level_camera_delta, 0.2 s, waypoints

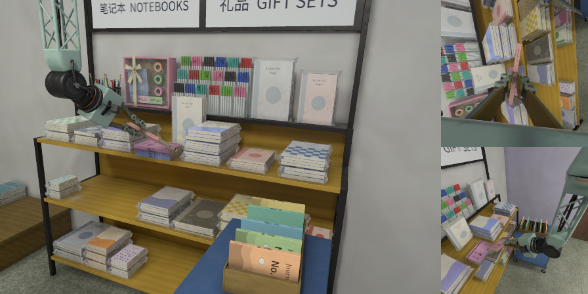R -300 251 1167, 45 53 72, -44 83 -34, 12. Base. Camera 590, 1 26 97, 100 -4 0

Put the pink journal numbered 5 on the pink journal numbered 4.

R467516540505481485488 B500500500
